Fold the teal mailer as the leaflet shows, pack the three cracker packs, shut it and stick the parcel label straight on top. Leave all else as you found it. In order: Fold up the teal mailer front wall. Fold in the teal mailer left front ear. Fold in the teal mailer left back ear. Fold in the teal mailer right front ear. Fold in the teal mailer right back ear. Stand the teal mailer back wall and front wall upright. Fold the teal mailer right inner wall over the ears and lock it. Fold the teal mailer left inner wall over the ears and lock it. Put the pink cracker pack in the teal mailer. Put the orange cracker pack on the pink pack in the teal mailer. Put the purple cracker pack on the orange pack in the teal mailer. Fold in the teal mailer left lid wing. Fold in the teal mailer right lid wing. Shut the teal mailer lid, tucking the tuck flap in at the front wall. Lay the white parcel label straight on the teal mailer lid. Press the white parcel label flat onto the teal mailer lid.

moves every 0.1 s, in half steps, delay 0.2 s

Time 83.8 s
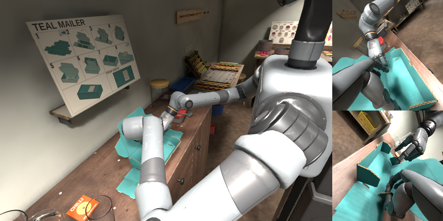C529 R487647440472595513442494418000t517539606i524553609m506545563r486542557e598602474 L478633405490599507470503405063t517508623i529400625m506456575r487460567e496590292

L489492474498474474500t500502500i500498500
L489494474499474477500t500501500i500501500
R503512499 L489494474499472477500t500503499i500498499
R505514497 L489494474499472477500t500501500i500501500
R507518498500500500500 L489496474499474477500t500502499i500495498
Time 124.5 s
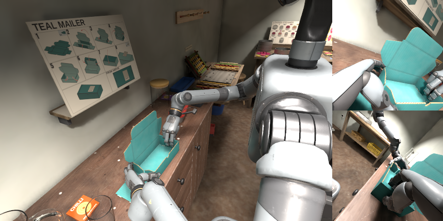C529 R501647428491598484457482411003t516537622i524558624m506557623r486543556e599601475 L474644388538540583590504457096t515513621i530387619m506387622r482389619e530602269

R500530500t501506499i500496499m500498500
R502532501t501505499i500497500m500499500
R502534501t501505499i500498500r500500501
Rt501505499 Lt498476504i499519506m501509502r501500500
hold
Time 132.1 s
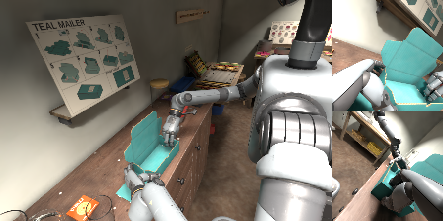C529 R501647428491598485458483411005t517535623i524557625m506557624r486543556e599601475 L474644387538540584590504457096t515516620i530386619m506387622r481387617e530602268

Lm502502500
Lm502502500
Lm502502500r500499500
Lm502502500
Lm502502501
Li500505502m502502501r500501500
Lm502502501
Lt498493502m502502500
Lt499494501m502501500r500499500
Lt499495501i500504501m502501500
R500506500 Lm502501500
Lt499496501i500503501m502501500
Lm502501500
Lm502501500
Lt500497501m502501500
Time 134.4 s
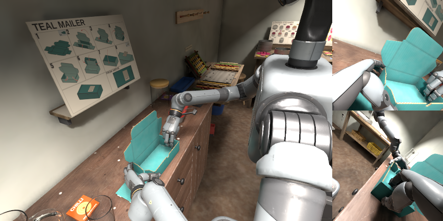C529 R501647427490598485458482411006t518535623i524557625m506556624r486543555e599601475 L474644387538540583590504457096t516516619i530386619m506387621r481387617e530602269

R503538503 Lm502502501
R503542503 Lm502502501
Lm502502501
Lm502502500
Lm502502500
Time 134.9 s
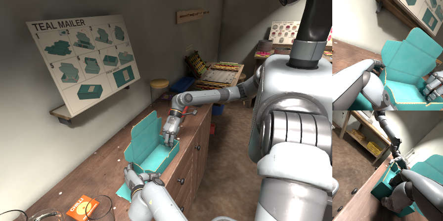C529 R500648427488598486458482411005t518534623i524556625m506556623r486543555e599601474 L474644387538540583590505457096t515515620i530385619m506386621r481387617e530602269

Li500504502m502502500
Li500504502m502502501
Li500504502m502502501
Li500504502m502502501
R503532503 Li500504502m502502500
R503522503 Lm502502500
R503510503 Lm502501500
R503502503 Lm502501500
R502498501503502490500 Lm502501500
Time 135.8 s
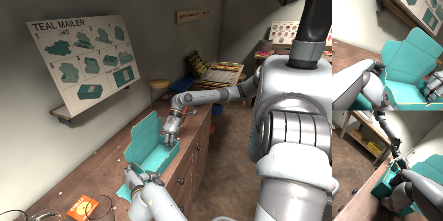C529 R500647427490598486458483411006t518534623i524557625m506556623r486543555e599601475 L474644387538540584590504457096t515516619i530385619m506387621r481387617e530602269

R500498500512502489500 L499500502i500503501m502501500
R499498497518500489500 Li500503501m502500500
R497498497518500489500 Li500503501m502500500
R497498497518500489500 Lm502500500
R499498497518500491500 Lm502500500
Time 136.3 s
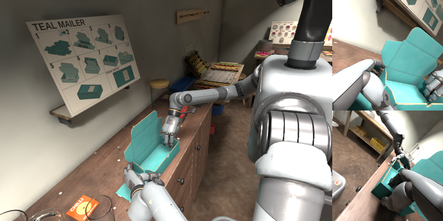C529 R501647428496600494457493410005t518535623i524557625m506557624r486543556e596599476 L474644388538540583590504457096t515517619i530386619m506388621r481387617e530602268

R500498500512500495500
R500500500
R500500500 L501500498
hold
hold
R500506500
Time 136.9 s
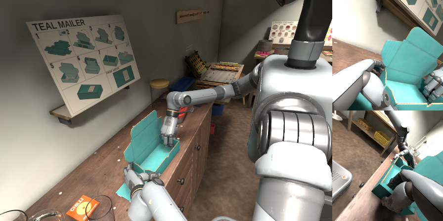C529 R501647427503600506456506410005t518535623i524557625m506556623r486543557e591598476 L474644388538540583590504457096t515516619i530386619m506387621r481387617e530602268

R500510500
R502512501
R502514501
R502518501
R501518503501500498500t499506498
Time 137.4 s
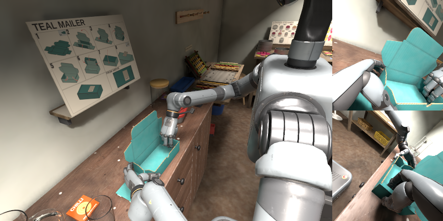C529 R501648427502600505457506410005t518535623i524557625m506556623r486543557e592598476 L474644388538540583590504457096t515516619i530386619m506387621r481387617e530602268

R501522503
R503526503
R503530503
R503532505
R505532506
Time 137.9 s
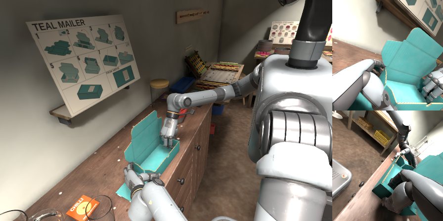C529 R500649427501600507457506410005t518534623i524556624m506555623r486543554e591599476 L474644387538540583590505457096t515516619i530386619m506387621r481387617e530602269

Rt500509498i500498499
Li500503502m500502501
Li500503502
Li500504502
Li500505502m500501500
hold
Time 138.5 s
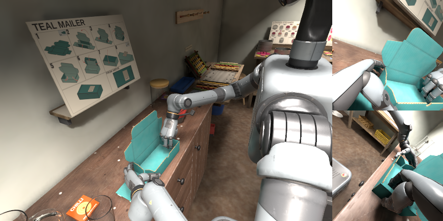C529 R500649427500600508457507410006t517533623i524555624m506555623r486542553e591599475 L474644387538540584590505457096t515516619i530385619m506387621r481387617e530602268

R506532506 L499502504
R506534506 Li501504501
R506536506
R506538508
R506540508 L497504503
R508540509
R508540509 Li501503502m501501500
Li501503502m501501500
R508540509 Li501504502m501501500
Li501504502
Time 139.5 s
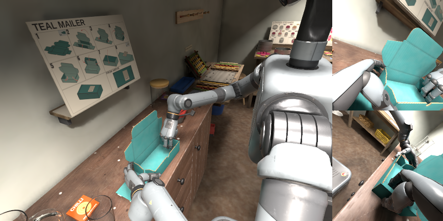C529 R500650427499600508457507410006t517532624i524555624m506555623r486542552e591599475 L474644387538540584590505457096t515516619i530385619m506387621r481387617e530602269

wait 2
Rt500508498i500499500m500500501
Rt500507499m500501501r500500505
Rt500506499i500499500r500500506
Rt500506499i500499500m500501500r500500507
Rt500506499i500500499r500500508
Rt500505499r500500509
Ri500501500
Rm500501500r500499509
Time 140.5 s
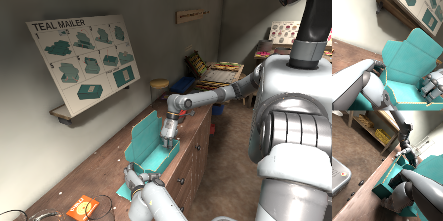C529 R500650427499600509457507410008t517531624i524556624m506556624r486542552e591599475 L474644387537540584590505457096t515516619i530385619m506387621r481387617e530602269

hold
hold
hold
Rr500500509
hold
R508540509 L497502503
hold
hold
hold
hold
Rr500500510
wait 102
Rt500509498i500498500m500498500
Rt501514496i500495499m500496499r500500508
Rt501518494i499493498m500494498r500500506
Rt501518494r500501505
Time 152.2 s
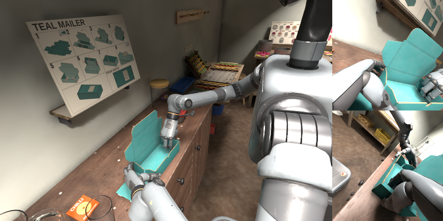C529 R500650427498600509457507410009t517531624i524557624m506557624r487541554e592599475 L474644387537540584590505457096t515516619i530385619m506387621r481387617e530602268

Rt501519494i499494498m500496498r500501504
Rr500501504
hold
R508538509r500501504
hold
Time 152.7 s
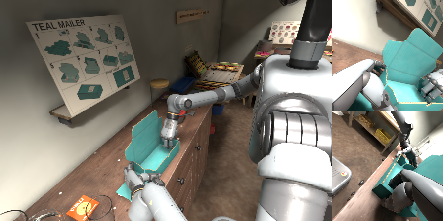C529 R500650427499600509457508410005t517532624i524553624m506553623r486542553e591599475 L474644387537540584590505457096t515516619i530385619m506387621r481387617e530602268

hold
R508530509t501516495i500496498m500498499r500501503
R508520509t501514496i500497499m500499500
R506512506t501512497i500498499m500500501
R506504506t501511497
R505496506t501510497i500498499r500500503 L499502504
R503490503t501509498m500499499 Lt500497501i500503501m500501501
R500490500t501508498r500499502 L497500501499500502500t500499500i500501500m500500501
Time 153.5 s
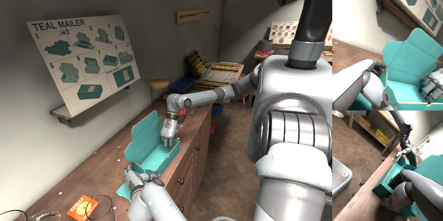C529 R500649427501600508458508410006t517532624i524555624m506554624r486543554e591599476 L474644387538540584590505457096t515516619i530386619m506387621r481386617e530602268

Rr500499502 L498500499t500501500i500499500m500499500r500499500
Rt501507498r500499502 Lt499501499i500498499m500498498r500498499
Rr500499502 Lt499501499r500499499
Lm500500499
Rt500507498r500499502 L500500500
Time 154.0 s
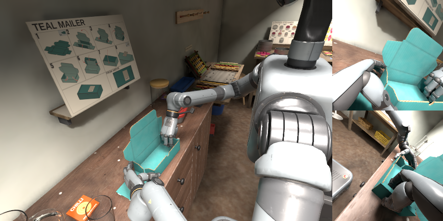C529 R501648428503600506457507410006t517533624i524556624m506555624r486543556e591598476 L473644388538541583590505457096t516517619i530384619m506387621r481386617e530602269

hold
hold
hold
hold
hold
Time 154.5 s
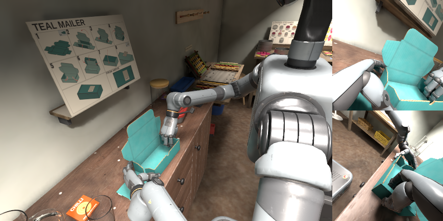C529 R501648428503600506457507410006t517533624i524556624m506555624r487542557e591598476 L473644388537541583590505457096t515518618i530383618m506387620r481385616e530602269

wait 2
R499502497 Li500502501
Lt500500501
R500502500
R500502500 Lt501499501
L501500503i500503501
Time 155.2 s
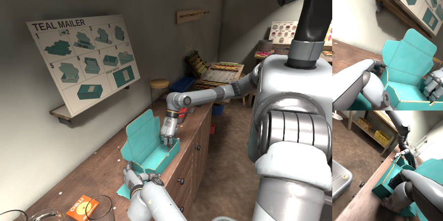C529 R501648427503600506457507410006t517532624i524555624m506555624r487542557e591598476 L473644388537541583590505457096t515519618i530383618m506387620r481385616e530602269

R500502500 Lt501496501i500504502m500501501r500501501
hold
L502502501t502499500i499505502m500499501
Lt501497502i499507503m500498500r501505503
L502500501t501493503i499508504m500500499
Lt500491503i500507503
L502500501m500501500r500502501
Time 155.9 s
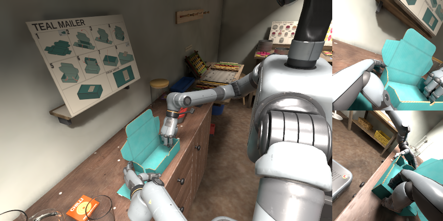C529 R501648427503600506457507410006t517532624i524555624m506555624r487542557e591598476 L473644388537541583590505457096t516520618i530384618m506386621r481387618e530602269

Lt501495502
Lt501495502
Lt501494502i500506502
Lt501495502
Lt501496501i500504502
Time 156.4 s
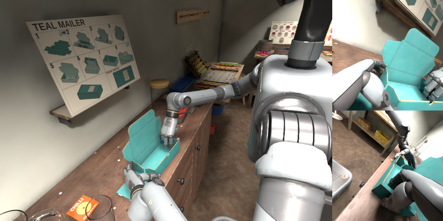C529 R501648427503600506457507410006t517532624i524555624m506555624r487542557e591598476 L474644387537541583590505457096t515517619i530386619m506387621r482391620e530602268

Lt501497501i500504502r500501501
Lt501497501
R500506500 Lt501499501i500504502r500503501
R500510500 Li500504502m500499500r500502500
R500514500
R499518502t501507498i500499500 L500502500t501499500i500503501
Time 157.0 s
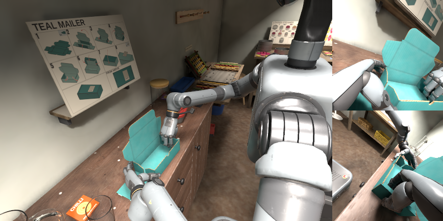C529 R501648427502600506457507410006t517532624i524555624m506554624r487542557e591598476 L474644387537541583590505457096t515517619i530385619m506387621r482391621e530602268

R499520504m500499499r500500503 Li500502501
R499520504t501508498 Lr500501500
R501524504 Lt501500500m500499500
R500528506t500509498m500501501
R500532506 Lr500501500
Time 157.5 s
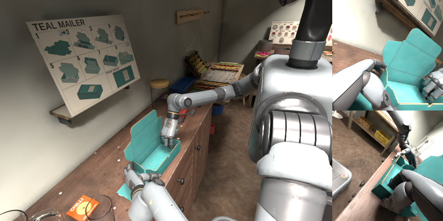C529 R501649427501600507457507410006t517531624i524555624m506554623r486543556e592599476 L474644387537541584590506457096t516518619i530386619m506386621r482390620e530602268

R502536507
Lr500499500
hold
hold
R504522508t501511497i500498499m500499499r500500505 Lr500501500
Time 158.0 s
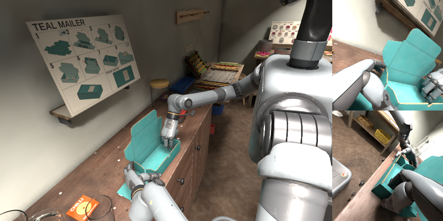C529 R500650427500600508457507410008t517530624i524555624m506555624r486542554e592599475 L474644387537540584590506457096t517518619i530385619m506386621r482390619e530602269

R504510508 Lr500502501
R502500507r500500504
R503492509493502496500 L499500504r500501500
R503490509487502502500 Lr500501500
R503492505479502506500r500499501
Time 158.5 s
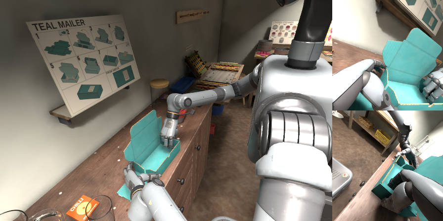C529 R501649427502600507457507410006t517532624i524555624m506554623r486543557e592599476 L474644387537541583590505457096t517519619i530386619m506386621r482390620e530602268

R501492503476500509500t500509498 L500500500
R501492504476500511500
R501494504476502509500
R501494503478502510500 L500500500
R499496502486500506500 L500500500500500500500
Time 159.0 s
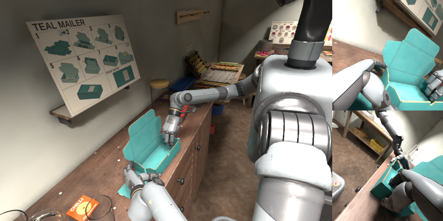C529 R501647428495599491457490410007t517532624i524555624m506554623r486543558e597599476 L474644388538541583590505457096t517519619i530386619m506386621r482391620e530602268

R500500500
R499504497
R501508498
R500510500
R500512500 L502500501
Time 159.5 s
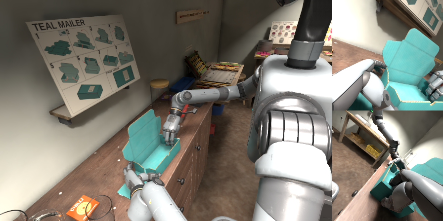C529 R501646428491598481458479412006t517532624i524555624m506555623r487542558e600600475 L473644388538541583590504457096t517519619i530386619m506386621r482391620e530602268

R500516500
R500518500
R499520502
R499522502
R499524504
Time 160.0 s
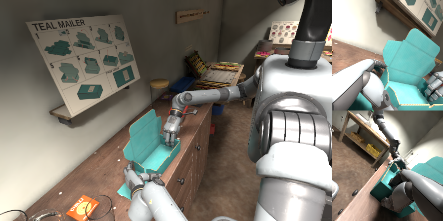C529 R501648428490598482458479412006t517532624i524555624m506555623r486543557e600601475 L474644387537541583590505457096t516519618i530385619m506386621r482390619e530602268

R499528504t501510497
R499532502 Lr500501500
R499536504 Lt501500500
Li500502501r500501500
Lr500501500
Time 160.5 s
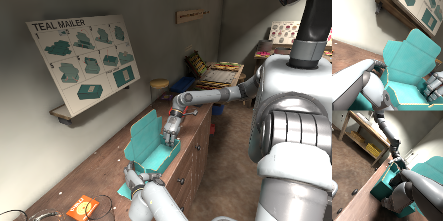C529 R501648428488598482459479411006t517532624i524555624m506554623r486543556e601601475 L474644387537541583590505457096t516519619i530385619m506386621r482389619e530602268

Lr500501500
Li500503501r500499500
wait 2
R499526502t501517495i500495498m500496498r500499502 Li500502501
R499518502t503527490i499489496m500491496 Lt500502499i500501500m500499499r500498499
R499510502t504534485i499486494m500488494r500499501 Lt500505498i500498498m500497497r499495496
R497504501 Lt500503498i500499499m500498498r500496497
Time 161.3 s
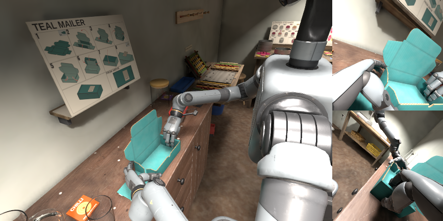C529 R501648428488598483459479411005t517532624i524555624m506554623r486543557e601601475 L474644387537541583590505457096t517519618i530385619m506386621r481388619e530602268

R498502499502502492500r500499500 Lt500506498i501495497m500495497r499494496
R498504499509502490500i499485493 Li500496497
R498506499514500490500 L499500502t500505498i501495496m500495497r499495496
R498506499514500490500 Li500498498
R500504500509500492500e486490506 Lt500503498i500497498m500496497r500496497
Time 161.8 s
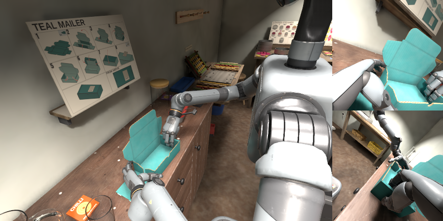C529 R501648428492599486457484411003t517534623i524555624m506553623r486543557e599600475 L474644387538541583590505457096t517526616i530381616m506381617r481381614e530602268

hold
hold
Lt500501498
hold
hold
R501504509
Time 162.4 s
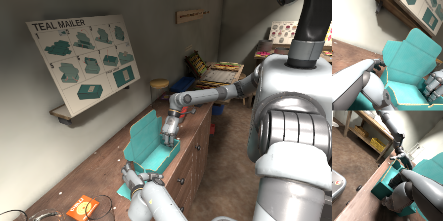C529 R501648428496600493457492410003t517534623i524554624m506553623r486543556e596599476 L474644388538541583590505457096t516530613i531377613m506376614r480376610e530602268

R501504517501496498500
R502504532501494498500
R503504545500492500500
R503502551498488499500
R502502555499488497500 L501498498
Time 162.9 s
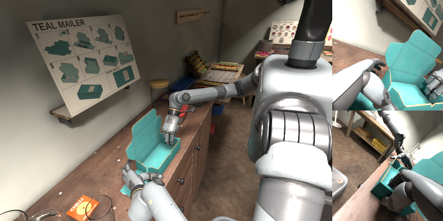C529 R501648433497600493460493409003t517534623i524554624m506553623r486543556e596597477 L474644388538541583590505457096t516531612i531377613m506376614r480376610e530602268

R502504553501488498500 L504488493495504503500
R502504547500490500500 L508478488489508503500
R503502537501492498500 L514468483484512503500
R503502524 L517460480484514505500
R500504513 L517458478481516507500
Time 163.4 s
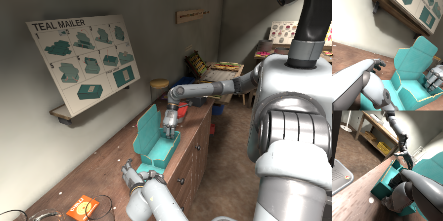C529 R502648446497600493470492405003t517534623i524554624m506553623r486543557e595594479 L475641385540546579588504453096t516531612i531377613m506376614r480376610e529599266

L517458478481516507500
L514464481484514505500
L511474487488510505500
R499502502498500499500 L506484494493506502500
hold
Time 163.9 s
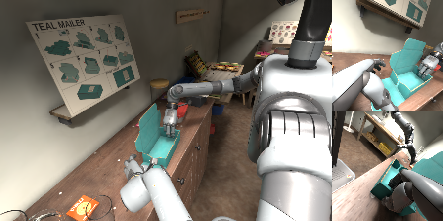C529 R502648448498600493471493405003t517534623i524554624m506553623r486543556e594594480 L480632379546559566582500443096t516531612i531377613m506376614r480376610e525586259

hold
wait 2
Lt500498502i500502502m500501501r500502500
Lt500493505i499507506m500505504r502523506
Lt500487508i499512509m500511508r506563496
Lt500485508i499513508m500515509r506575471
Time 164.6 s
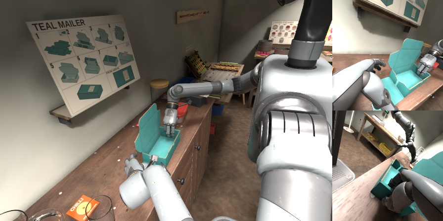C529 R502648448497600493471492404003t517534623i524554624m506553623r486543557e594594480 L481630378547562563580499440096t516531612i531377613m506376614r480376610e524584258

Li499511505m500513507r504556453
Lr501524463
Li500503501r500505483
Lr500501494
Lt500498501i500501501m500501500r500500496
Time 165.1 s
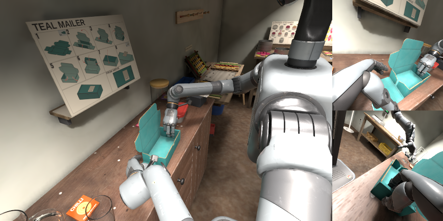C529 R502648448497600493471492404003t517534623i524554624m506553623r486543557e594594480 L480630378547562563580499440096t517514622i529394623m506392624r487459574e524584258

L498500499501502504500m500501500
L499500497501502509500t500497501i500503501m500503500
L497502495501504511500i500505502m500502501
L498502493500504513500t500491502i499508502m500505501r500500498
L496502492500504515500t500498501i500503501m500504500r500500499
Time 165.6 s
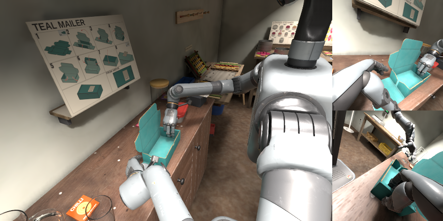C529 R502648448497600493471492404003t517534623i524554624m506553623r486543557e594594480 L480630378546563563580502440096t517511622i529395624m506394624r487460567e525583258

L496502492502504515500t500495501i500503500
L496500492502506515500t500488503i500507501m500507500r500500499
L496500492500506515500t500495500i500502499m500503500r500500501
L496502492502504515500i500501499m500504500
L498502493502504515500i500500499m500504500
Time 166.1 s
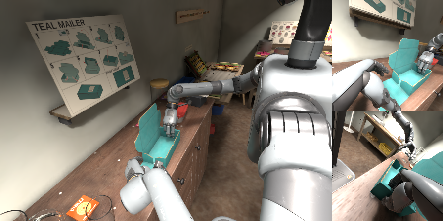C529 R502648448497600493471492405003t517534623i524554624m506553623r486543557e594594480 L479631376540568562577512437088t517505624i528402626m506400625r487460566e526582257

L498502493502506515500t500500499i500503500
L496502492500506515500t500495501r500500499
L496502492500504515500t501483501i499508501m500507500r500500497
L496502492502504515500t500497500i500503500m500504500r500500501
L498502493502506515500i500502500m500505500r500500501
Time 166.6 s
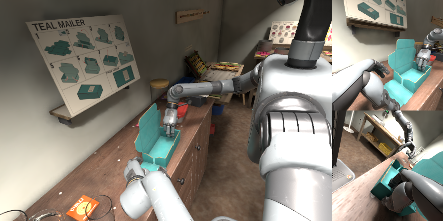C529 R502648448497600493471492405003t517534623i524554624m506553623r486543557e594594480 L478631374532573561570524433076t517499624i528407625m506407625r487460567e527580256

L498502493502506515500t499503499i500501499m500505500
L496502492502504515500t500500499i500502499
L496502492502504515500i500503500m500505500e503496497
L498502493500506515500t500497500i500505500
L498502493500506515500t500495500i499505500m500505500
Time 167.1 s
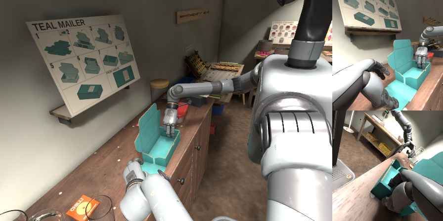C529 R502648448497600493471492405003t517534623i524554624m506553623r486543557e594594480 L477632372524576560564534431065t517494624i527412625m506414625r487460566e529580255

L498502493502504515500i500504500
Rt506532486m500488493 L498502493502504515500t500496500i500505500m500505500
L498502493502506515500t500496500i500505500
L498502493502506515500t500496500i500505500m500505500
L496502492500506515500t500496500i500505500
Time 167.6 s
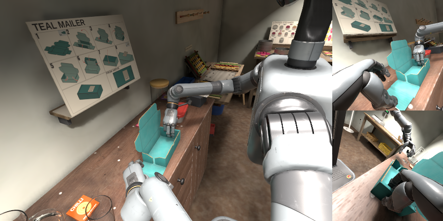C529 R502648448497600493471492405003t517534623i524554624m506553623r486543557e594594480 L476633369514578560554545429052t517489624i527418625m506421625r487460566e532581254

L496502492500504515500t500496500i500505500m500505500
L498504493502504515500t500496500i500505500
L498502493502506515500t500496500i500505500m500505500
L498502493502506515500t500496500i500505500
L498504493502506515500t500493500i500505500m500506500
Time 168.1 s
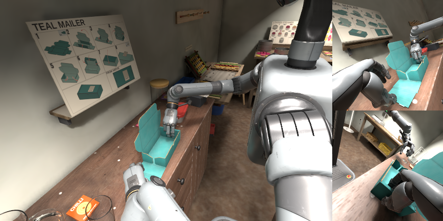C529 R502648448497600493471492405003t517534624i524554624m506553623r486543556e594594480 L475633367506579560545552427041t517483624i526426625m506427625r487460566e537586255

L498504493502504515500t500495500i500505500
L498502493500504515500t500495500i500505500m500505500
R502502501496500501500 L498502493500506515500t500495500i500504500
R501502503493500502500 L498502493502506515500t500495500i499505500m500505500e513512506
R501502503491500501500 L498502493502504513500t500495500
